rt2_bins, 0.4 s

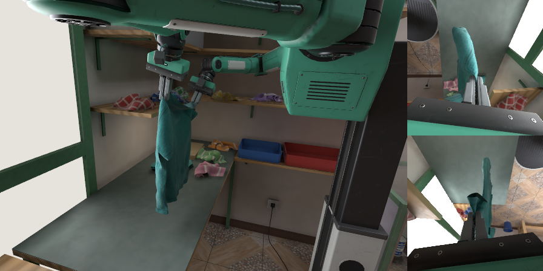R 487 -200 1236, 23 50 -84, -97 0 -26, 3. L 485 88 1304, 25 -26 -93, 97 1 25, 3. Base. Camera 178 726 1387, 25 -93 -28, -96 -28 5

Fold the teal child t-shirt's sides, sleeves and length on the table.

0 128 128 128 128 128 128 244 128 128 128 128 128 128 242 128 128 128
